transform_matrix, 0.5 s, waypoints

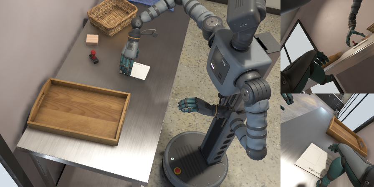R 384 -329 37, -2 3 -100, 60 80 2, 96, tips 15 -18 120, 21 111 121, 4 112 122, -13 112 119, -28 110 98. L 219 -16 14, 78 -34 -53, -48 21 -85, 45, tips 15 -17 125, 21 -77 126, 4 -77 125, -13 -78 122, -28 -79 109. Camera 749 701 1252, -23 -55 -80, -95 31 5
right matrix: -0.802 0.597 -0.016 0.384 0.597 0.802 0.031 -0.329 0.031 0.015 -0.999 0.037; gripper: 0.096; thumb: 0.015 -0.018 0.120; index: 0.021 0.111 0.121; middle: 0.004 0.112 0.122; ring: -0.013 0.112 0.119; little: -0.028 0.110 0.098
left matrix: -0.398 -0.485 0.779 0.219 -0.918 0.212 -0.336 -0.016 -0.003 -0.848 -0.529 0.014; gripper: 0.045; thumb: 0.015 -0.017 0.125; index: 0.021 -0.077 0.126; middle: 0.004 -0.077 0.125; ring: -0.013 -0.078 0.122; little: -0.028 -0.079 0.109

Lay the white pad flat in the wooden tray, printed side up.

right matrix: -0.796 0.605 -0.017 0.383 0.604 0.796 0.032 -0.327 0.033 0.015 -0.999 0.017; thumb: 0.015 -0.015 0.122; index: 0.021 0.106 0.124; middle: 0.004 0.108 0.124; ring: -0.013 0.108 0.121; little: -0.028 0.103 0.103
left matrix: -0.398 -0.485 0.779 0.219 -0.918 0.213 -0.336 -0.016 -0.002 -0.848 -0.530 0.014
